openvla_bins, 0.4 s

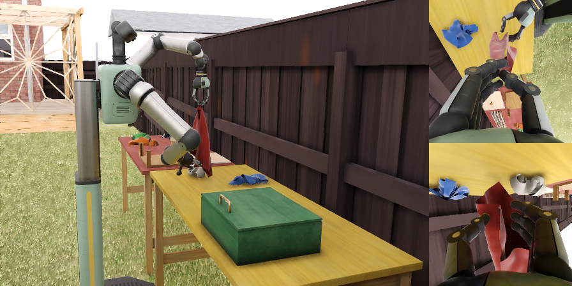R -106 116 2241, 49 28 83, -84 -11 53, 36, tips 0 -28 144, 23 26 146, 0 26 146, -23 27 147. L -73 -220 2231, -2 98 18, -100 0 -7, 0, tips 0 7 145, 23 2 145, 0 -8 149, -23 0 145. Base. Camera 634, 1 -98 -18

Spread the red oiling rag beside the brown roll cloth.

128 128 128 128 128 128 56 128 132 128 128 124 128 128 124 128 128 123 128 128 128 128 128 128 128 0 128 128 128 128 128 128 128 128 128 128 128 128 128 128 128
